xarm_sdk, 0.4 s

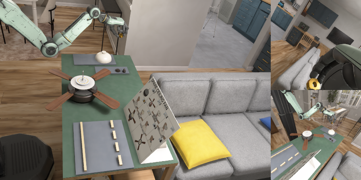R 798 91 357, 39 3 -92, 92 -6 39, 23, tips 20 37 148, 30 78 150, 8 79 149, -14 52 67. Base. Camera 172 -1248 1014, 43 68 -60, 89 -42 16
arm.set_servo_cartesian([797.7, 90.9, 356.7, 157.3, -2.9, 87.6])
arm.set_gripper_position(168)
arm.move_thumb(19.6, 36.8, 147.8)
arm.move_index(30.5, 78.5, 149.5)
arm.move_middle(7.6, 78.8, 149.2)
arm.move_ring(-13.7, 52.2, 67.3)
base.move(0.0, 0.0, 0.0)

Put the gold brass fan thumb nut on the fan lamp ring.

arm.set_servo_cartesian([715.8, 43.5, 350.5, 155.1, 3.0, 97.6])
arm.set_gripper_position(60)
arm.move_thumb(21.1, 51.8, 143.7)
arm.move_index(29.4, 71.1, 147.3)
arm.move_middle(7.3, 71.5, 146.9)
arm.move_ring(-13.7, 52.3, 67.4)
base.move(0.1, 0.0, 0.0)
